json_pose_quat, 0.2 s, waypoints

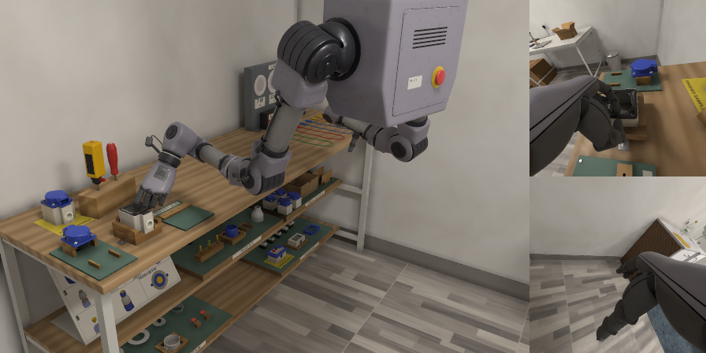R 392 -467 872, 4 -2 -100, -50 -87 0, 96, tips 15 -12 123, 26 105 124, 5 106 125, -16 106 122, -40 102 103. L 511 384 857, 31 19 -93, 62 -78 5, 4, tips 15 -33 108, 22 -60 109, 5 -43 74, -11 -40 66, -27 -38 59. Base. Camera -620 908 1455, 70 -60 -39, -65 -76 1
{"right": {"position": [0.392, -0.467, 0.872], "rotation": [0.006, 0.966, -0.257, 0.024], "gripper": 0.096, "thumb": [0.015, -0.012, 0.123], "index": [0.026, 0.105, 0.124], "middle": [0.005, 0.106, 0.125], "ring": [-0.016, 0.106, 0.122], "little": [-0.040, 0.102, 0.103]}, "left": {"position": [0.511, 0.384, 0.857], "rotation": [0.036, -0.926, -0.329, -0.182], "gripper": 0.004, "thumb": [0.015, -0.033, 0.108], "index": [0.022, -0.060, 0.109], "middle": [0.005, -0.043, 0.074], "ring": [-0.011, -0.040, 0.066], "little": [-0.027, -0.038, 0.059]}, "base": [0.000, 0.000, 0.000]}

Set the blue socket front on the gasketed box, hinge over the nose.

{"left": {"position": [0.511, 0.391, 0.878], "rotation": [0.036, -0.930, -0.321, -0.176], "little": [-0.027, -0.038, 0.060]}}
